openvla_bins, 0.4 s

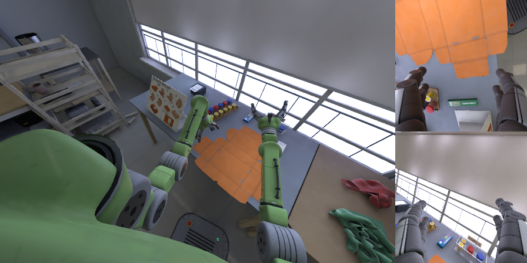R 361 -127 674, 25 -83 50, 90 1 -44, 126, tips 18 -74 147, 18 74 147, -18 74 147, -18 -74 147. L 59 6 834, 21 55 81, -81 56 -17, 126, tips 18 74 147, 18 -74 147, -18 -74 147, -18 74 147. Base. Camera 1615, 0 -62 -79

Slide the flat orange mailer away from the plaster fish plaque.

90 151 154 73 191 14 255 128 128 128 128 128 128 128 128 128 128 128 128 152 117 132 155 172 182 255 128 128 128 128 128 128 128 128 128 128 128 128 128 128 128
